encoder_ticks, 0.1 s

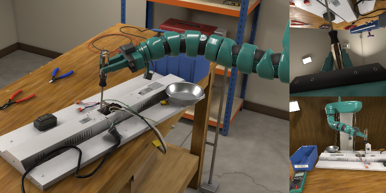R joints -41 28 -3 3 62 -17 -69, 562 579 226, -4 97 -26, -100 -6 -5, 25. Torso joints 702. Camera -632 850 808, 82 -29 -49, -31 -95 3
1576,2366,2011,2087,2758,1860,1261,25,702

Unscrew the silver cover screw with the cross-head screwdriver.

1586,2363,1992,2099,2658,1870,1379,0,702
